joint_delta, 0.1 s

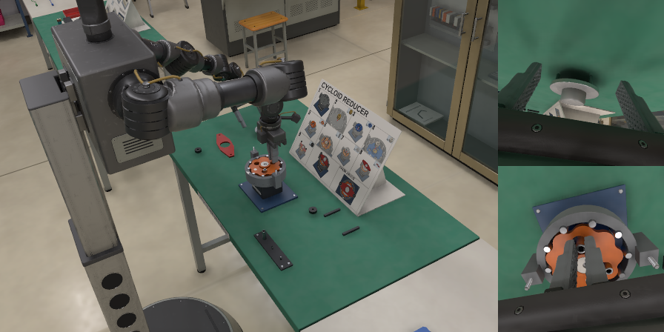R joints 82 -4 -113 77 -66 -3 -8, 490 4 132, 0 0 -100, 1 -100 0, 11. L joints 57 26 -125 11 -7 67 51, 610 398 36, 12 -60 -79, 98 20 0, 90. Torso joints 894. Base. Camera -126 -1241 1116, 32 75 -59, 89 -45 -9

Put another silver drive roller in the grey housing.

R499502500504500497502489 L500500501500499500499500
